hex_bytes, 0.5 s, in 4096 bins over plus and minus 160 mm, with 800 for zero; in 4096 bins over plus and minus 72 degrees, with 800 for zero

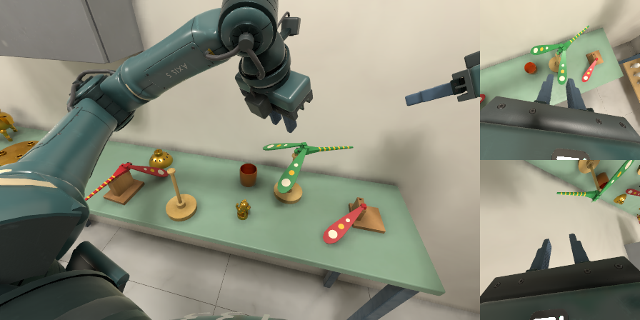R 366 173 409, -38 63 67, -87 -1 -49, 36. L 84 201 359, 36 84 41, 69 6 -72, 26. Base. Head 30 40. Camera 1295, 0 64 77, 100 0 0

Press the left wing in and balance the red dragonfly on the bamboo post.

800800800800800800AB5983CF7A978E183B68AC34800800800800800
